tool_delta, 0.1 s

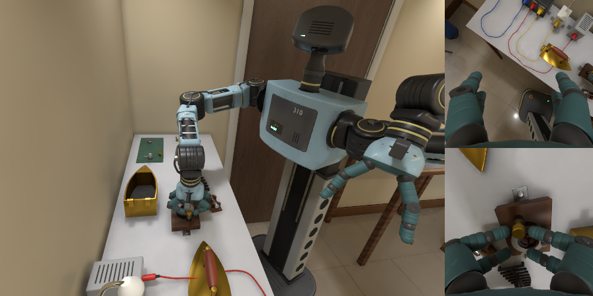R -55 544 580, 0 99 13, -100 0 -4, 23, tips 19 -19 109, 19 20 109, -19 19 109, -19 -19 108. L 279 266 316, -32 90 -30, -74 -4 68, 112, tips 19 66 131, 19 -66 131, -19 -66 131, -19 66 131. Base. Camera 583, 4 46 89, 100 -10 0

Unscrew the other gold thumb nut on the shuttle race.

R504488500510500574491t500505500i500495500m500496501r500504501 L500500500
